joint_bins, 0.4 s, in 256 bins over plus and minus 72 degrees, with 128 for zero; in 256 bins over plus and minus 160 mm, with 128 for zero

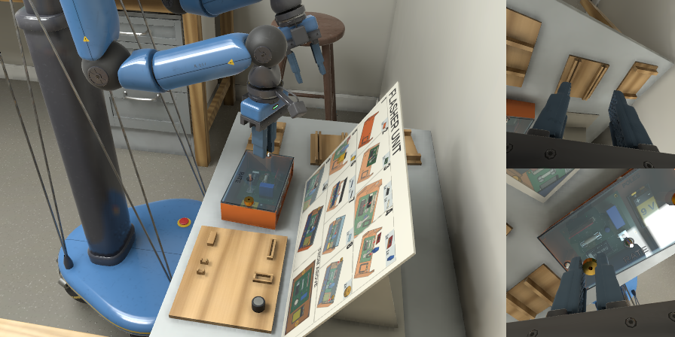R joints 0 -2 110 -1 -109 -152, 418 -218 96, 0 -1 -100, -47 -88 1, 16. L joints -26 3 112 0 -89 -47, 489 18 154, 39 -19 -90, 89 32 32, 46. Torso joints 755. Base. Camera 542 -1037 695, -14 77 -62, 98 18 0

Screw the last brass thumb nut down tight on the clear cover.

119 130 125 129 129 107 1 128 128 128 128 128 128 126 128 128 128 128
